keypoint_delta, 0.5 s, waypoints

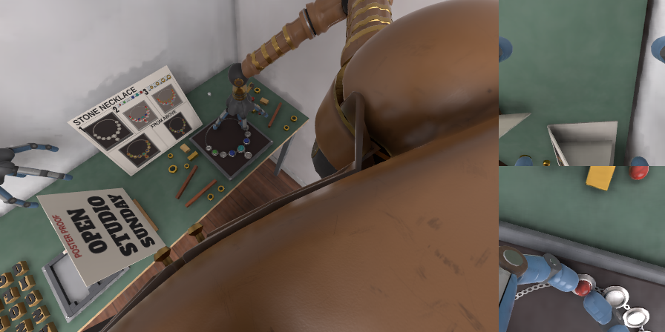R -40 783 586, -1 100 0, 29 0 -96, 16, tips 0 -19 163, 134 0 167, 0 17 161, -134 0 167. L -759 643 238, 15 98 14, -99 13 10, 190, tips 0 105 179, 105 0 179, 0 -105 179, -105 0 179. Base. Camera 811, 0 92 40, 100 0 0

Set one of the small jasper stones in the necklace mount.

R501487500496501510502501491t500497500i505500496m500506502r495500496 L500500500505499500496501501t500500500i500500501m500500501r500500501 B500500500
